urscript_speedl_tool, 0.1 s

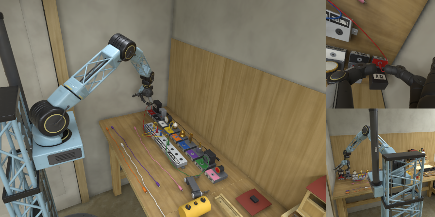R -104 812 1589, -5 96 26, -72 -21 66, 16, tips 0 -21 158, 30 125 157, 0 18 160, -30 128 153. Base. Camera 973, 2 47 88, 100 -5 0

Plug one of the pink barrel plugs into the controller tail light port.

speedl(in_tool([0.068, -0.021, 0.023, -0.23, 0.13, 0.69]), a=5)
rq_move(229)
set_thumb([0.000, 0.000, 0.000])
set_index([0.000, 0.000, 0.000])
set_middle([0.000, 0.000, 0.000])
set_ring([0.000, 0.000, 0.000])
set_base([0.000, 0.000, 0.00])
